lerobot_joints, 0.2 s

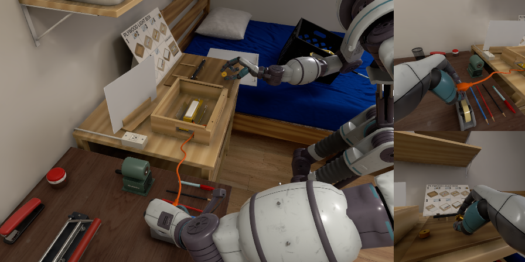R joints 5 40 -22 125 116 38 -56, 580 -213 57, 80 33 -50, 60 -46 66, 11, tips 22 36 153, 24 80 154, 9 55 81. L joints 65 97 -76 88 165 -34 -49, 542 663 92, 7 -53 -84, -100 -4 -6, 10, tips 22 -35 153, 24 -75 155, 9 -56 78. Torso joints 477. Base. Camera 379 1039 764, 20 -72 -66, -95 -30 4
{"right_j1.pos": 4.8, "right_j2.pos": 39.5, "right_j3.pos": -22.2, "right_j4.pos": 125.5, "right_j5.pos": 116.2, "right_j6.pos": 38.2, "right_j7.pos": -56.0, "right_grip.pos": 9, "right_thumb_x.pos": 21.8, "right_thumb_y.pos": 36.4, "right_thumb_z.pos": 153.1, "right_index_x.pos": 23.6, "right_index_y.pos": 79.9, "right_index_z.pos": 154.1, "right_middle_x.pos": 9.1, "right_middle_y.pos": 54.9, "right_middle_z.pos": 81.5, "left_j1.pos": 65.5, "left_j2.pos": 96.6, "left_j3.pos": -76.4, "left_j4.pos": 87.5, "left_j5.pos": 164.8, "left_j6.pos": -34.0, "left_j7.pos": -49.4, "left_grip.pos": 9, "left_thumb_x.pos": 21.7, "left_thumb_y.pos": -34.8, "left_thumb_z.pos": 153.0, "left_index_x.pos": 24.3, "left_index_y.pos": -75.0, "left_index_z.pos": 154.7, "left_middle_x.pos": 8.8, "left_middle_y.pos": -55.7, "left_middle_z.pos": 78.3, "t1.pos": 476.8, "forward.pos": 0.0, "left.pos": 0.0, "turn_left.pos": 0.0}

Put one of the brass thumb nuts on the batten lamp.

{"right_j1.pos": 7.6, "right_j2.pos": 42.9, "right_j3.pos": -25.1, "right_j4.pos": 125.4, "right_j5.pos": 114.7, "right_j6.pos": 39.1, "right_j7.pos": -66.1, "right_grip.pos": 0, "right_thumb_x.pos": 22.6, "right_thumb_y.pos": 40.9, "right_thumb_z.pos": 152.0, "right_index_x.pos": 23.3, "right_index_y.pos": 76.3, "right_index_z.pos": 153.3, "right_middle_x.pos": 9.1, "right_middle_y.pos": 54.9, "right_middle_z.pos": 81.2, "left_j1.pos": 65.5, "left_j2.pos": 96.6, "left_j3.pos": -76.4, "left_j4.pos": 87.4, "left_j5.pos": 165.0, "left_j6.pos": -34.2, "left_j7.pos": -49.6, "left_grip.pos": 0, "left_thumb_x.pos": 24.0, "left_thumb_y.pos": -57.7, "left_thumb_z.pos": 146.0, "left_index_x.pos": 27.6, "left_index_y.pos": -52.8, "left_index_z.pos": 146.3, "left_middle_x.pos": 8.8, "left_middle_y.pos": -55.2, "left_middle_z.pos": 78.8, "t1.pos": 476.8, "forward.pos": 0.0, "left.pos": 0.0, "turn_left.pos": 0.0}
